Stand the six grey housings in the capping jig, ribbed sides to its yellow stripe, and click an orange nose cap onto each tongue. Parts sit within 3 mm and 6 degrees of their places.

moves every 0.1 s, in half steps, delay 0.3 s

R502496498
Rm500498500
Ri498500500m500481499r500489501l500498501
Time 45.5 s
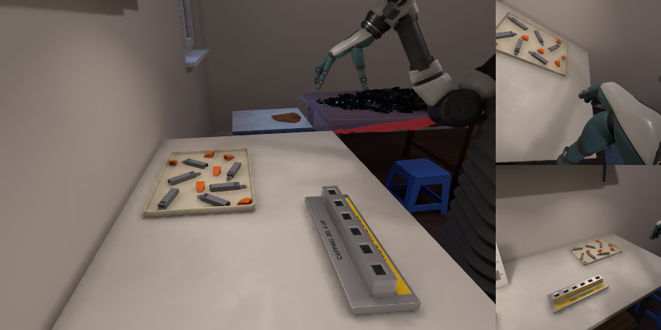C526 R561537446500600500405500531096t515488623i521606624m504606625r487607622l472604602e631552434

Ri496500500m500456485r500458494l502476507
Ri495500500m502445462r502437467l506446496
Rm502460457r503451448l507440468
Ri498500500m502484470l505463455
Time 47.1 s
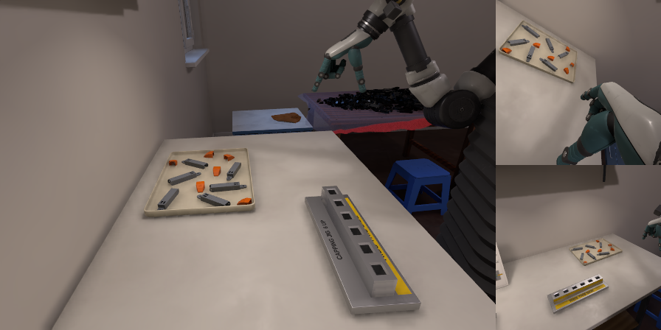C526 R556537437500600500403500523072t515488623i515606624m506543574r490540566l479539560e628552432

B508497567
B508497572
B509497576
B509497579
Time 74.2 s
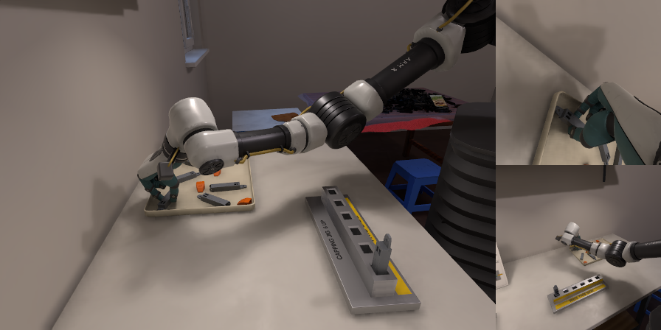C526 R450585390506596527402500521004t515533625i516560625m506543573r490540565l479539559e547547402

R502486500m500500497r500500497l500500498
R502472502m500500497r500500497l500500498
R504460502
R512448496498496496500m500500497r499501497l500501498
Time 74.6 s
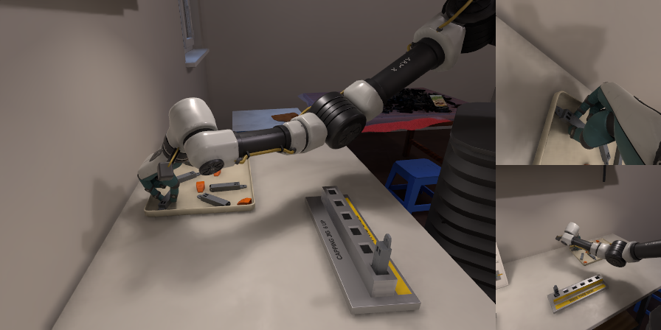C526 R450585390506596527402500521004t515533624i516560625m506544570r491540561l480539555e547547402

R524442485492494490500
R543448467481484477500m500500497
R562464444473472465500m500501498r500501499l500501499
R578474427465460457500t502510497i502491497m500501498
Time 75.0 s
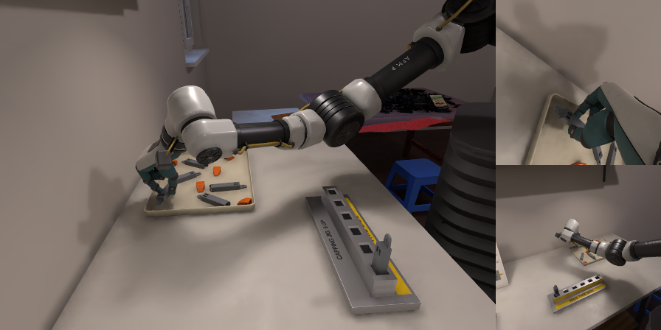C526 R451579390506596527402501520004t515533624i515560625m507544566r490540558l479539553e546546403

R585478419461452455500t502512496i502489496r500502499l500501499
R589476417459446455500t502514495i502487495
R591472417459444459500t502515495i502485495
R596468421457440461500t502517494i503483494
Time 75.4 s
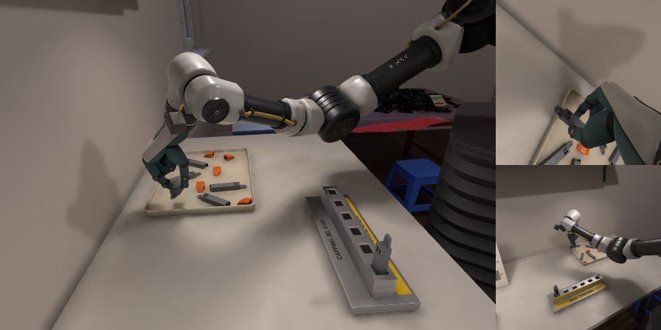C526 R463571379524596513403524501004t515533624i516560625m507545563r490541557l478541551e544544406

R600468427457440463500t502519493i503481493
R604466433455442463500
R606470437453444463500
R612476442451446462500
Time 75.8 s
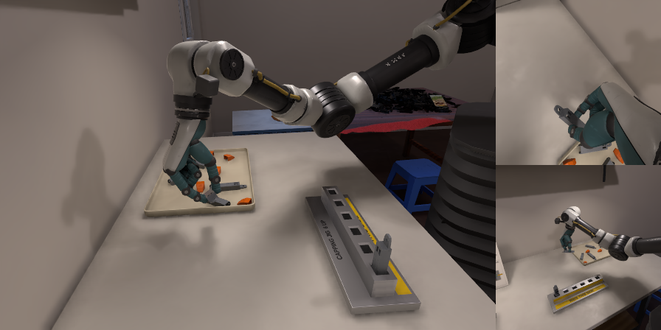C526 R482566362548588501422544455004t515534624i516560625m507545563r490543556l478541551e543543409

R616484446451448460500
R621494452449454456500
R621506456448460452500
R611518462454470451500
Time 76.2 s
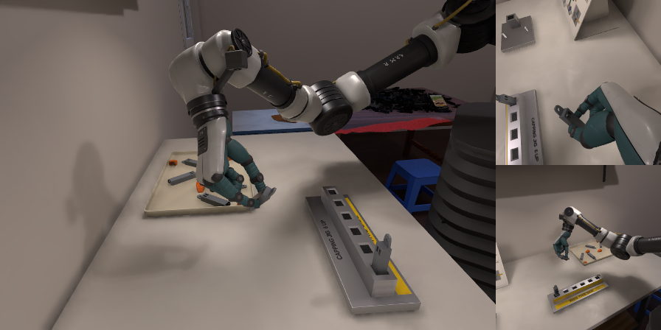C526 R504560349569573500460538417003t515534624i516560625m507545563r490543556l478541551e543543412

R593524471463478455500
R569524480473488463500
R552518486481494473500
R532510493489498484500
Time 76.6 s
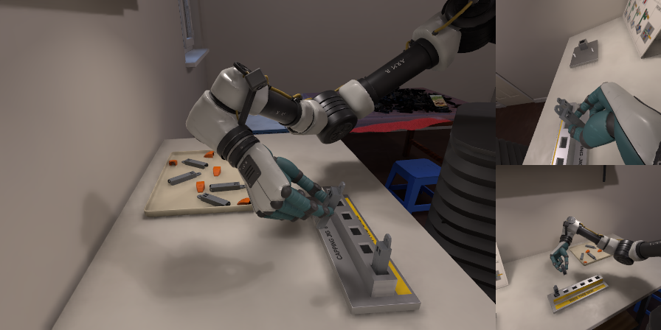C526 R528560341588548503496514401003t515534624i516560625m507545563r490543556l478541551e547550414

R518506497494500492500t501512496i502487496
R508500498498500496500t501507498i502492498
hold
Ri501491497
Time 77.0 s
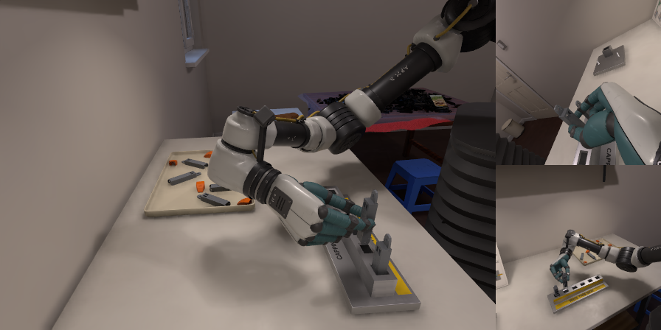C526 R540564338595530503504499400003t515534624i516560625m507545563r490543556l478541551e552556414

hold
hold
R504502500502500500500
R504506500504502500500
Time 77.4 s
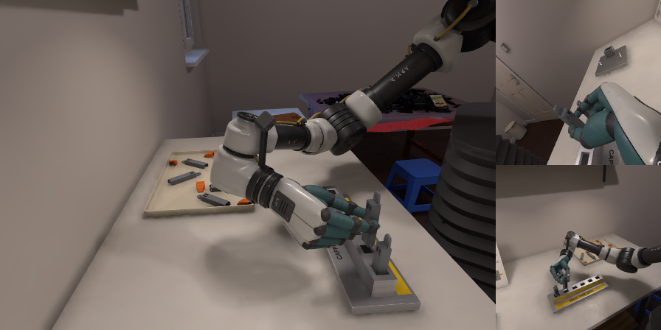C526 R540564337596528503504498400004t515534624i516561626m507545563r490543556l478541551e552556413

R504510500504502502500
R504514500504500502500
R504520498
R504524500
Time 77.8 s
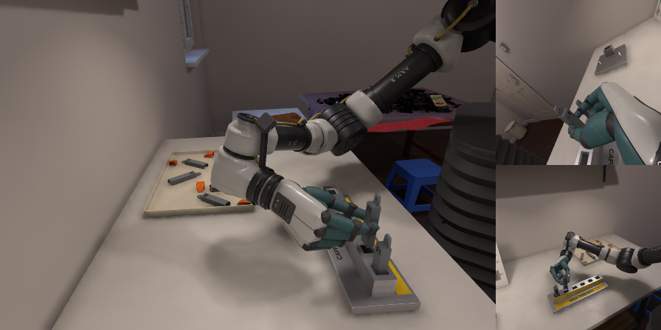C526 R540565337596528503504499400004t515533624i515561625m507545563r490543556l478541551e553556413

R504530502
R504528502
R502520500
R502508500
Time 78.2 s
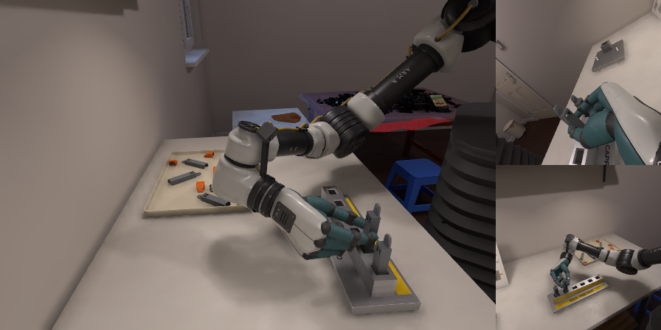C526 R541570337596528503503501400004t516533624i515561625m507545563r490543556l478541551e554557412

hold
hold
Rt500504499i501496499
Rt499500500i500499500
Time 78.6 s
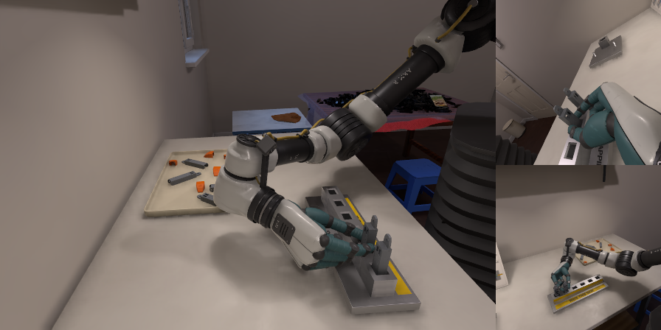C526 R541575337596528503503501400004t516533624i516560625m507545563r490543556l478541551e555558410

Rt500498500i500502500
Rt500497500i499503500
R504498500
Rt500498500m500500501
Ri500501500m500500502r500498503l501498503
Ri500501500m500499507r500498507l501498505
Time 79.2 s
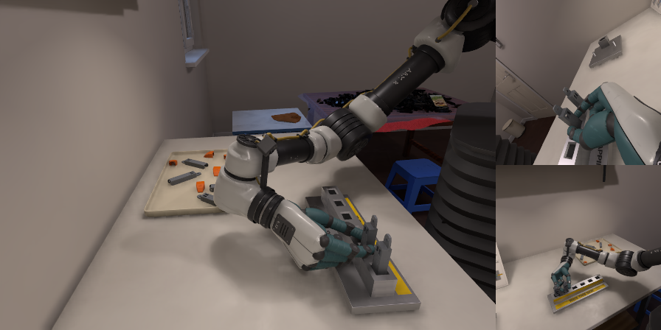C526 R541575337596528503503501400008t516530624i515563625m507545563r490543556l478541551e555558411

Rm500499505r500498506l500499504
Rm500498505r500500502l500500502
Rm500499504r500500502l500500502
Rr500500502
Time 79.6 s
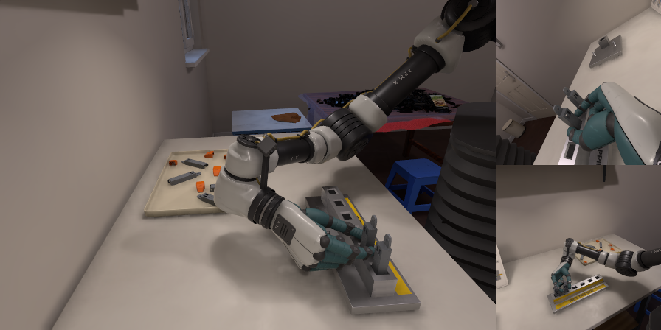C526 R541575337596528503503501400010t515529624i515565626m507544567r490541561l479539555e555558410

Rr500499503
R502496502t500496500i500503500m500501502r500500502l500500502
R502492502r500500502
R500486502
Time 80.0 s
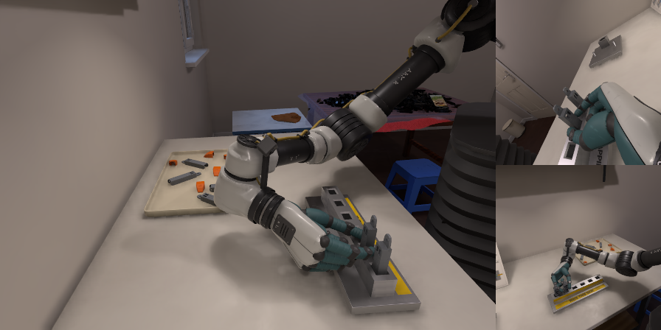C526 R541575337596528503503501400010t515529624i515565626m507542572r490540564l478539557e555558410

R496476500m499500501l501500501
R492466500
R484458505502504504500
R474458509502508508500
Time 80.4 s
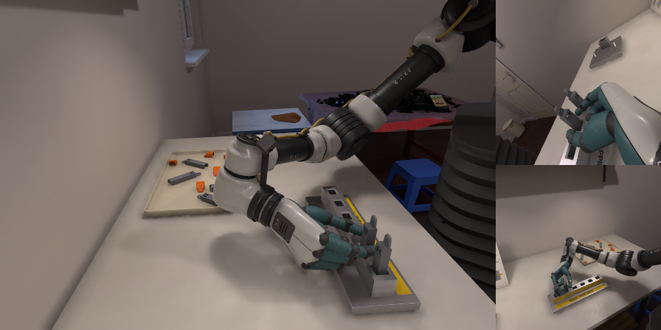C526 R540574337596528503503501400015t515525624i515568626m507543573r490540566l478539559e554558411

R455470521505514516500
R437488534505520524500
R416500549509526534500
R402506561511528542500
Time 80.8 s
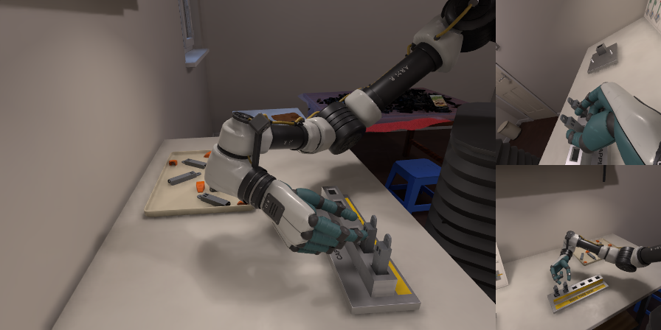C526 R536566338595532500499502400015t515525624i515568626m506543574r490540566l479539559e552555413

R394506571514530548500
R394506577514528550500
R396504579514524550500
R397504581516522552500
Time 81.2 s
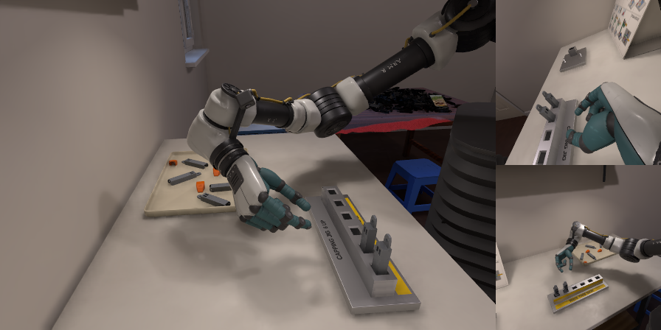C526 R516568348582555487480506402015t515525624i515568626m506543574r490540566l479539559e547548423

R397504585518520553500
R403502587520518553500
R405502589520516551500
R409500587522512549500
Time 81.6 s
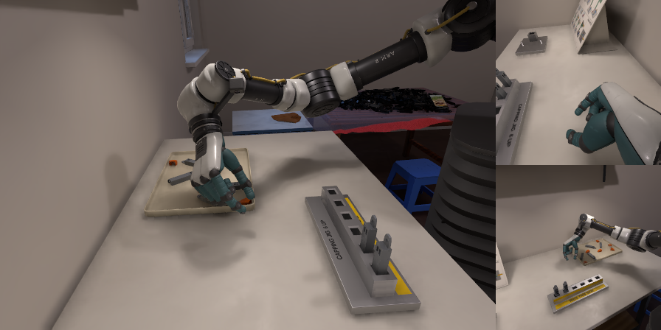C526 R493571364554582481461505408015t515525624i515568626m506543574r490540566l479539559e543540435

R420498577519508543500
R436496564517506537500
R456496549513506530500
R469494535509504520500
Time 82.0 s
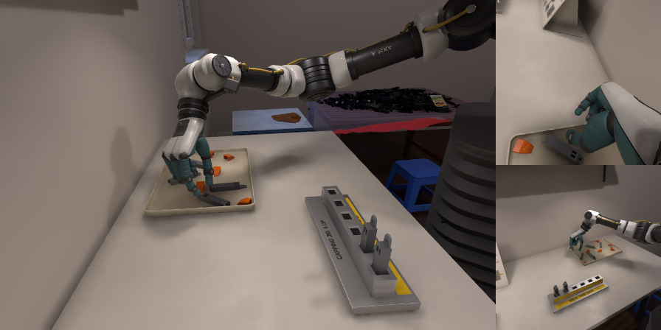C526 R471572382521597490451502413015t515525624i515568626m506543574r490540566l479539559e543532444

R483494521506502512500
R492496510504500508500
R500496504502500504500
hold
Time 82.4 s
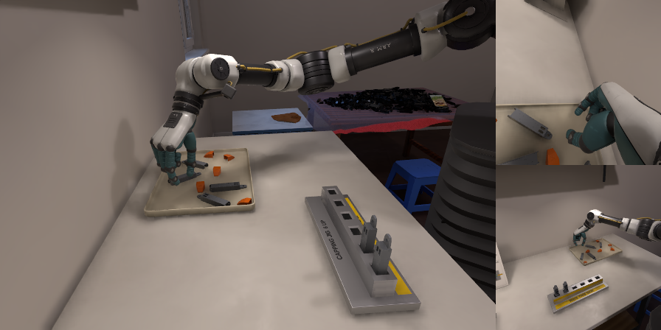C526 R461572392502600498448499415015t515525624i515568626m506543574r490540566l479539559e543529448

R504496502
hold
hold
B499499500
B494495500
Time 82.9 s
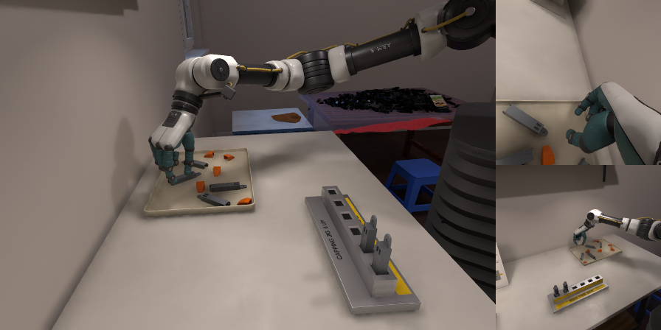C526 R459572393500600499448499415015t515525624i515568626m506543574r490540566l479539559e543529448

B488490501
R504496506 B482485501
B476481501
B471478501
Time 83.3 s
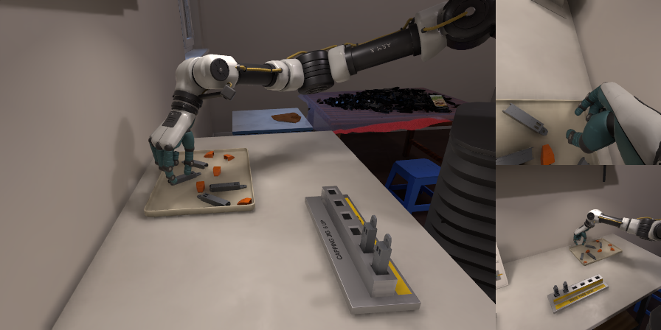C526 R459572393500600500448500415015t515525624i515568626m506543574r490540566l479539559e543529450

B468475501
B466473501
B465472501
B465472501
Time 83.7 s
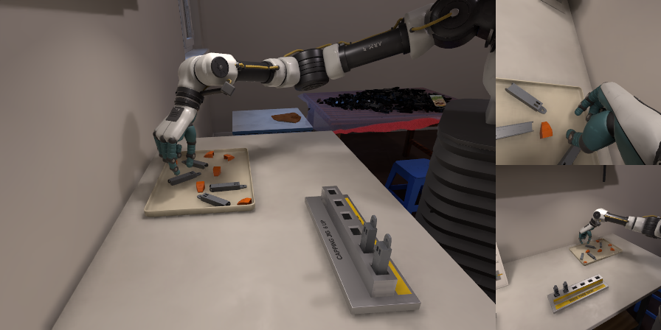C526 R459572405500600499448500415015t515525624i515568626m506543574r490540566l479539559e543528462

B467473501
B470476502
B474479501
B479483501
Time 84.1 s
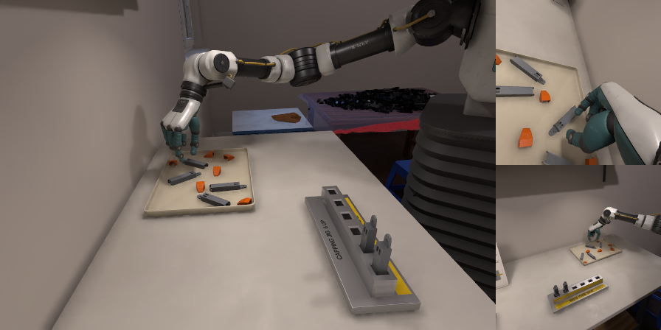C526 R458572424500600499448499414015t515525624i515568626m506543574r490540566l479539559e541529480

B484487500
B490493501
hold
hold
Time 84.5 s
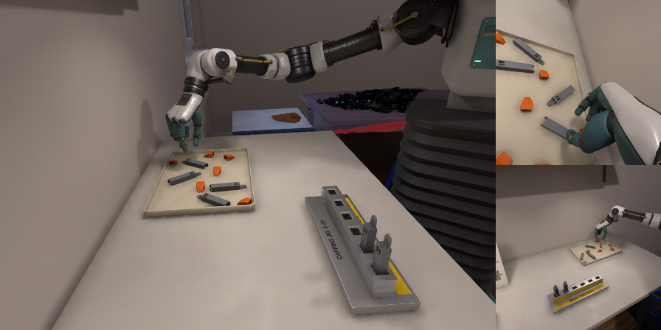C526 R457572438500600499449499414015t515525624i515568626m506543574r490540566l479539559e540529494

hold
hold
hold
hold
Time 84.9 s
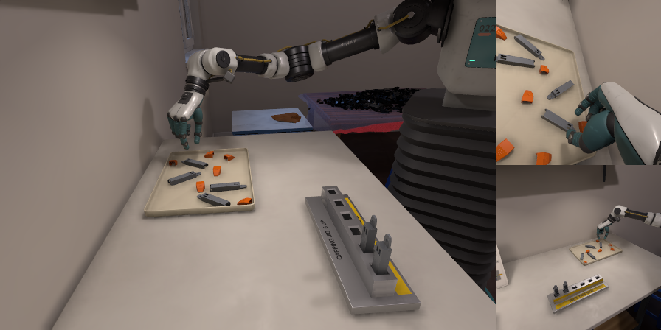C526 R457572440500600499449499414015t515525624i515568626m506543574r490540566l479539559e540529497

hold
hold
R502504498
R502514496
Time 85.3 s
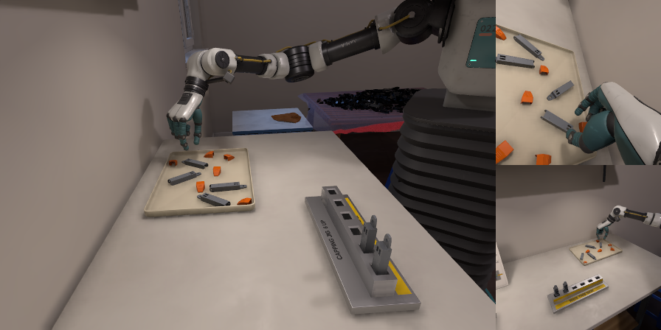C526 R457572440500600499449499414015t515525624i515568626m506543574r490540566l479539559e540529497

R500520496
R500516496
R502508498
hold
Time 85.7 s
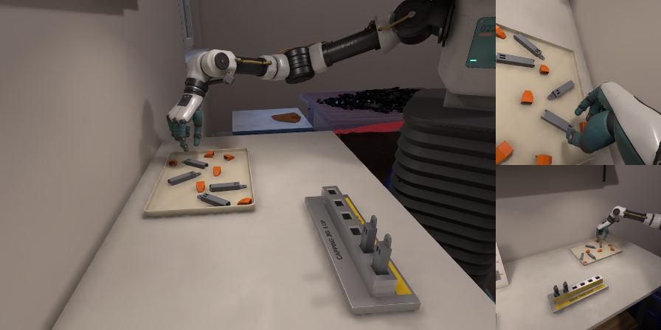C526 R457573440500600499449500414015t515525624i515568626m506543574r490540566l479539559e540530495

hold
hold
hold
R504502500502498500500
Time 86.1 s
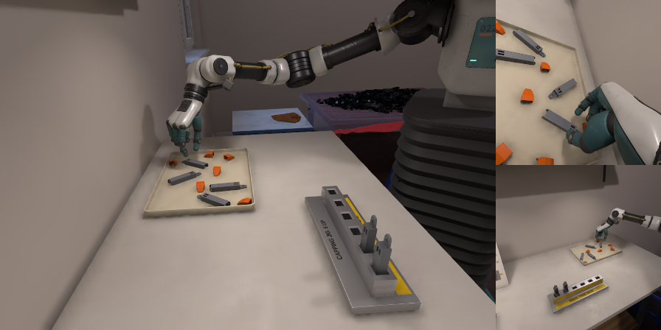C526 R457577439500600499449500414015t515525624i515568626m506543574r490540566l479539559e541533494

R504510500
R502520500
R502524502
R504524500
R504520500
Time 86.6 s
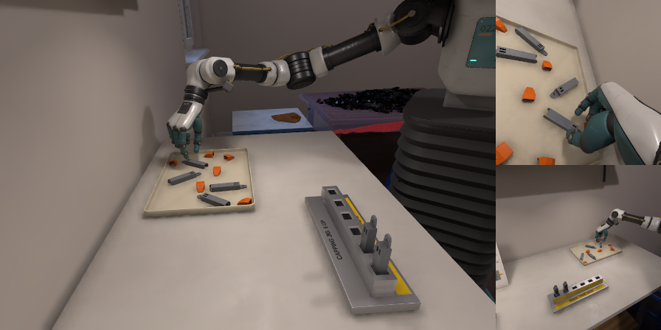C526 R457578439500600500450500414015t515525624i515568626m506543574r490540566l479539559e541534493

R504514502
R504506502
R504500500
hold
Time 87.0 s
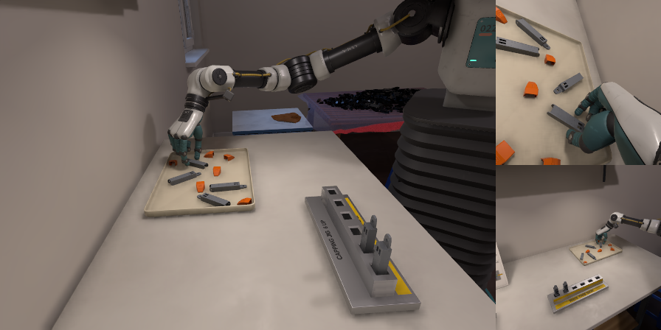C526 R456584439500600500450500414015t515525624i515568626m506543574r490540566l479539559e541536491

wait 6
R504494502t500505500i500495500
hold
Ri500494500
Rt499504500i500494500
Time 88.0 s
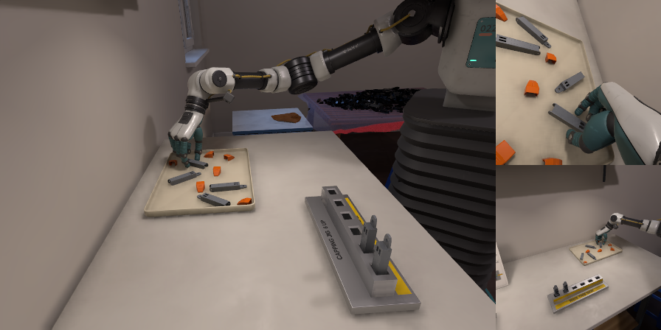C526 R456585439500600500450500414015t515525624i515568626m506543574r490540566l479539559e541537490

Ri500494500
Rt500504500i501494500
Rt501504499i501494498
Rt501512496i502488495m500500498r500500497l500500498
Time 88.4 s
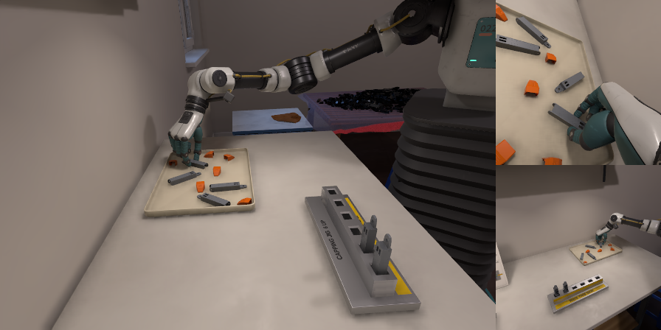C526 R456585439500600500450500414007t515530624i515562626m506543574r490540566l479539559e541537491

Rt502519493i503482492m500500497
Rt502520493i503482493r500500497l501500497
R504492500t502520493i503481492m500500497r500500497
R504488500m500500497r500500497l501500498
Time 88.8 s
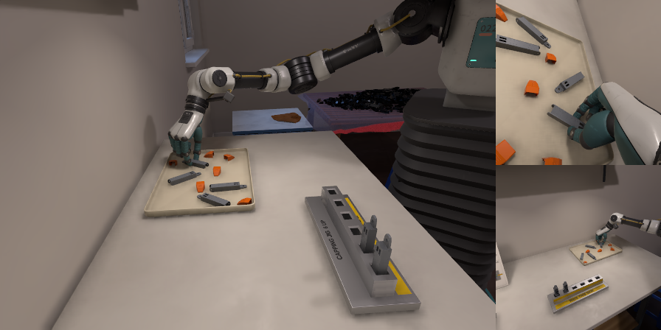C526 R456585439500600500450500414005t515531624i516558626m506543574r490540566l479539559e541537491

R504478500m500500497r500500497l500500498
R504466500m500500497r500500497l500500498
R504452504502506498500
R504440508504516492500m500500497r500501497l500501498
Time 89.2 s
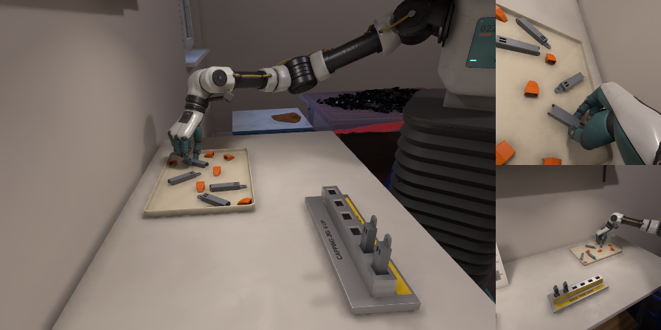C526 R456584439500600500450500414004t515532624i516558625m506544570r490540562l479539556e541536491

R502450512508534486500
R497476516509556480500m500500497l500501498
R492504514511574476500r499501499
R488516510511580478500
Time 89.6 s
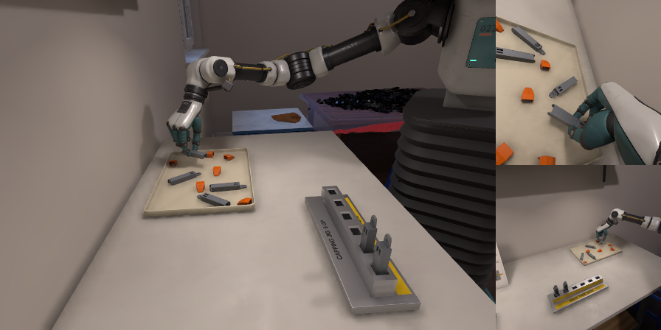C526 R457576440503600502445503416004t515532624i516558625m506544567r491540559l479540553e540533493

R490516502509582484500m500501498r499501499l500501499
R492512496510582490500
R496506492510582494500
R498502486508584498500t503520493r500502499
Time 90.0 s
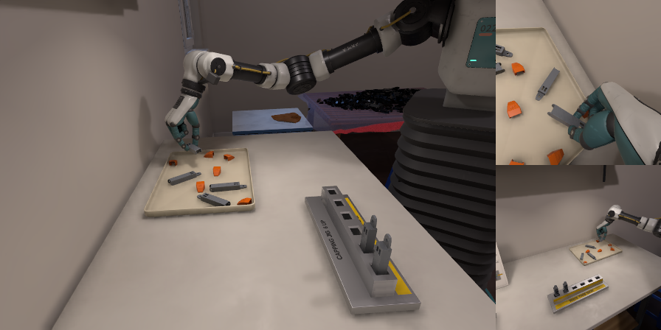C526 R455575442520598503415519450004t515532624i516558625m506544564r490541557l479541551e539537484

R499498484508584502500
R503496484510584506500
R509496482514582510500
R515500481517580515500
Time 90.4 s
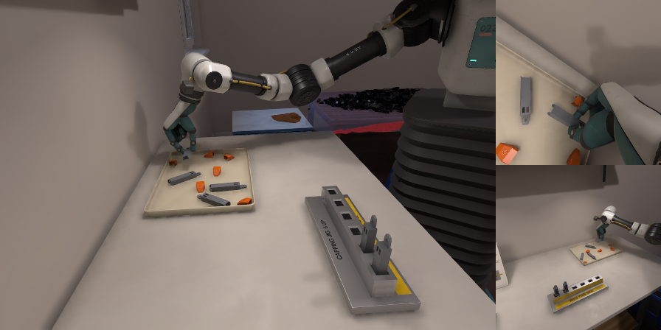C526 R453577441525597495403525506004t515532624i516558625m506545563r490542556l478542551e540541470

R519504479517574517500
R523508481519564517500
R524506485517546515500
R520504489512530512500
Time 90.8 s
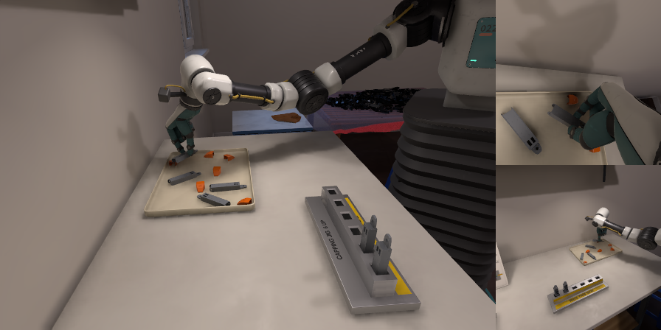C526 R454577437514599491422517561004t515532624i516558625m506545563r490543555l478542551e541543455

R512498496506516506500
hold
hold
R504498502500500500500
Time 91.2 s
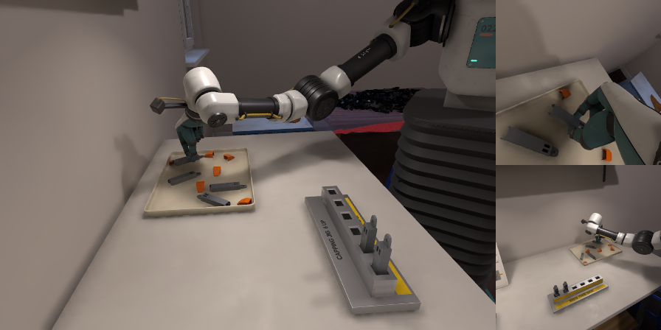C526 R457579434501600499448502585004t515532624i516558625m506545563r490543555l478542551e544544444

hold
hold
R502504502
R502512502500502500500
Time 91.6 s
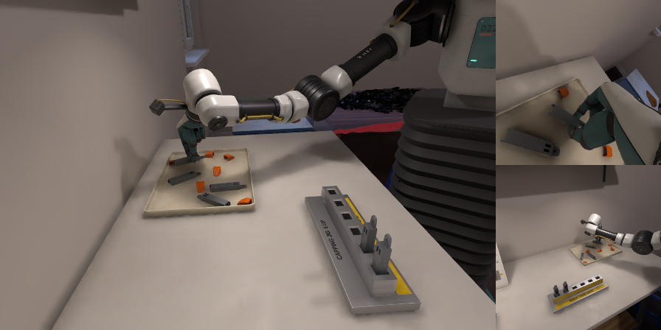C526 R457579434500600500450500587004t515532624i516558625m506545563r490543555l478542551e544544443

R502520502502504500500
R502522502
R502518502
R502508502
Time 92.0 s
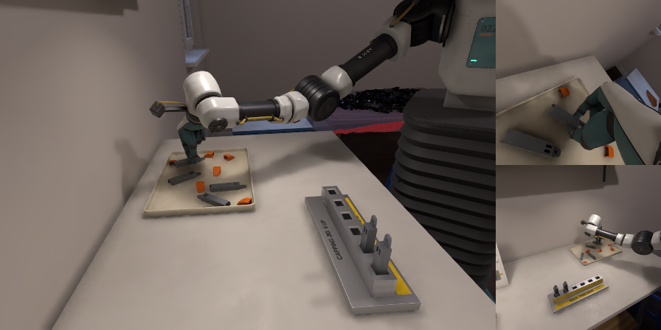C526 R457580434500600500450500587004t515532624i516558625m506545563r490543555l478542551e544544443

R504500502
hold
hold
hold
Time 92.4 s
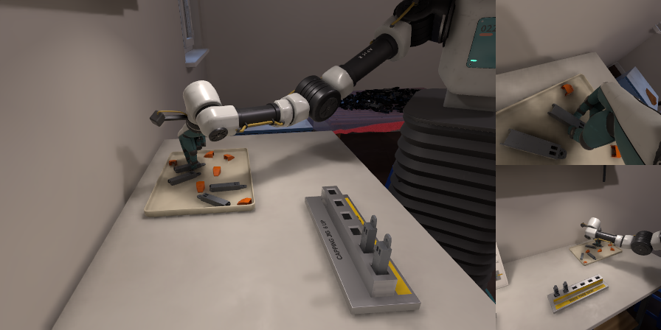C526 R457585434500600501452500588004t515532624i516558625m506545563r490543555l478542551e545544442

Rt501510497i502490497
Rt500499500i500499500
Rt500498500i500502500
Rt500496500i499504500
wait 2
Ri499503500
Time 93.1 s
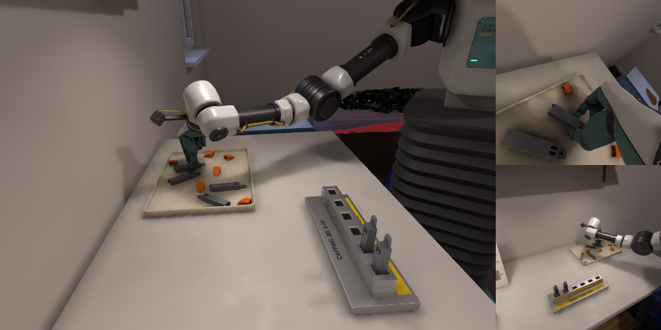C526 R457585434500600501452500588007t515530624i516559626m506545562r490543555l478542551e545544442

Ri499503500
Ri499504500
hold
hold
hold
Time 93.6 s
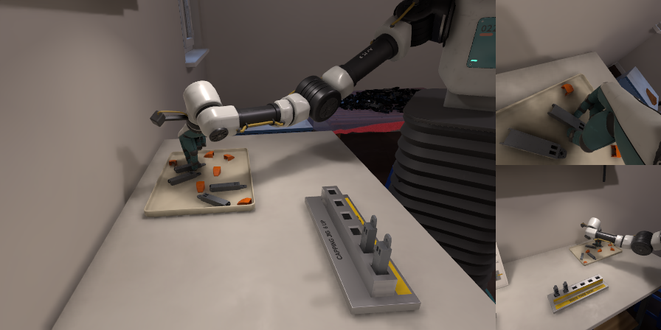C526 R457585434500600501452500588011t515528624i515562625m506545562r490543555l478542551e545544442

R502494502t500496500i500506500m500500502r500499502l500499501
R502486502t500495500i500507500m500499507r500496504l501498505
R504474500m500499505r500499505l500499504
R504462500t500500501i500500501m500500506r500499503l501498504
R504452502498496498500t500502500m500500506r500501504l501499504
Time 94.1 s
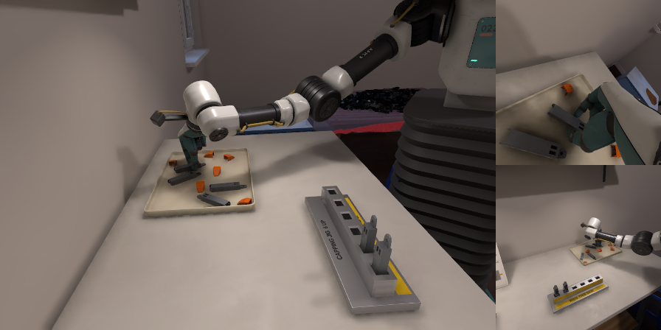C526 R457585434501600501452500588013t515527624i515565625m506545563r490543556l478542551e545544442

R504446504496486492500t500502500i500498500r500500504l501499504
R502454506491464482500m500500502
R500470508489444472500m500500501r500500502
R500488510489432470500m500500501l500500501
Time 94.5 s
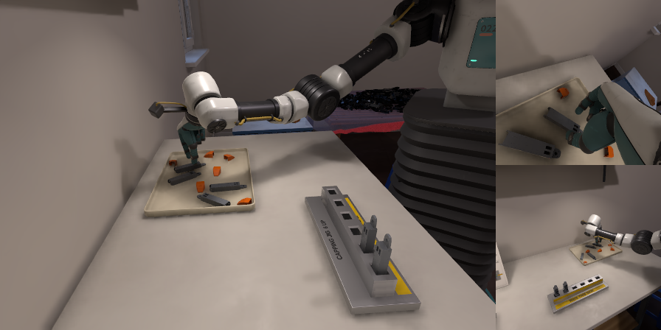C526 R457579434501600500451500587017t515524625i515570626m506544571r490541561l479539556e544543443

R500502510489428474500r500499501
R500508510489424478500r500499501
R498508510489424482500
R498508512490424486500
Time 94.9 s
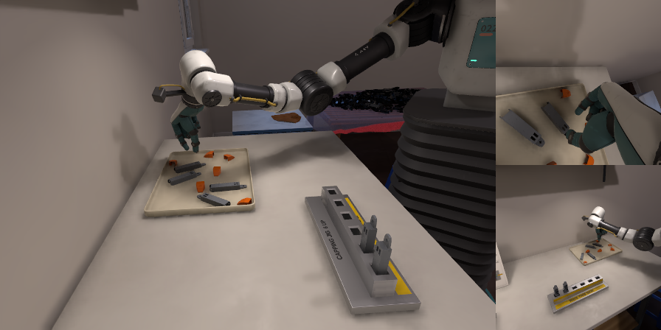C526 R458573436518598497426516565016t515525624i515569625m506543574r490541565l479539559e541542449

R498508514490422492500
R498506514490422496500
R498502514490422500500
R498500514490422504500
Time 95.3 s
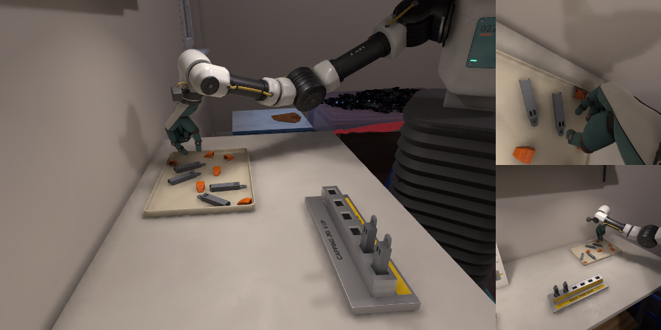C526 R457576438532595504406530517016t515525624i515569625m506543574r490540566l479539560e539541459

R500500514492422508500
R500498512492422512500
R500496512493422516500
R500494510491424518500
